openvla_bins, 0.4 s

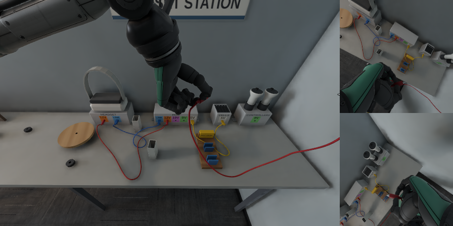R 402 -22 285, -81 23 54, 58 41 70, 1, tips 18 35 106, 19 57 108, 7 44 66, -10 42 58, -22 40 53. L 75 -24 287, 81 51 28, 46 -27 -85, 1, tips 17 -35 106, 18 -56 108, 7 -44 68, -10 -41 61, -21 -40 55. Base. Head 0 35. Camera 521, 0 -75 -66

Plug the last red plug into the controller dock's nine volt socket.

129 170 165 128 129 128 0 128 128 128 128 128 128 128 128 127 128 129 127 128 128 128 128 169 166 128 128 127 1 128 128 128 128 128 128 128 128 128 128 128 128 128 128 128 128 128 128 128 128
